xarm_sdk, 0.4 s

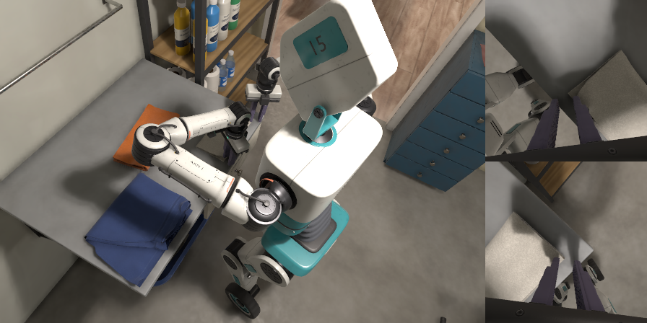R 378 -190 193, 3 4 -100, -66 -75 -5, 26. L 316 34 194, 4 -1 -100, 95 -30 4, 26. Base. Camera -84 582 1201, 29 -47 -83, -74 -67 12
right.set_servo_cartesian([377.9, -189.6, 193.3, -177.0, 0.2, -41.4])
right.set_gripper_position(170)
left.set_servo_cartesian([316.0, 34.1, 194.0, 177.5, -0.4, 72.6])
left.set_gripper_position(174)
base.move(0.0, 0.0, 0.0)

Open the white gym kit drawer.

right.set_servo_cartesian([373.6, -194.3, 201.6, -179.7, 0.2, -41.4])
right.set_gripper_position(190)
left.set_servo_cartesian([309.3, 36.3, 202.0, 179.7, -0.2, 72.5])
left.set_gripper_position(194)
base.move(-0.1, 0.0, 0.0)
